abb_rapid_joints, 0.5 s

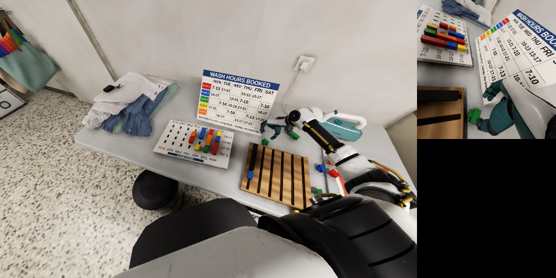R joints 0 61 93 79 -58 -23, 431 -481 818, -6 7 -100, 93 37 -3, 46, tips 15 16 125, 23 77 126, 6 77 125, -10 40 66, -21 39 59. Torso joints 328. Base. Head -17 52. Camera 86 -28 1419, 55 -18 -81, -30 -95 1
MoveAbsJ [0.5,60.9,92.5,78.5,-57.8,-23.2], vmax, fine, tool0;
g_MoveTo 46.1;
Set_thumb [14.7,16.1,124.6];
Set_index [23.2,77.0,125.7];
Set_middle [6.2,77.4,125.4];
Set_ring [-9.7,40.0,66.0];
Set_little [-21.3,39.1,59.3];
Set_torso [328.5];
Set_base [0.0,0.0,0.0];
Set_head [-17.3,51.7];

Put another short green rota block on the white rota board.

MoveAbsJ [-4.9,59.0,93.0,73.1,-49.3,-24.1], vmax, fine, tool0;
g_MoveTo 46.2;
Set_thumb [14.8,16.2,124.9];
Set_index [23.2,76.8,125.6];
Set_middle [6.1,77.4,125.3];
Set_ring [-9.8,39.9,65.9];
Set_little [-21.1,39.1,59.3];
Set_head [-17.2,51.5];
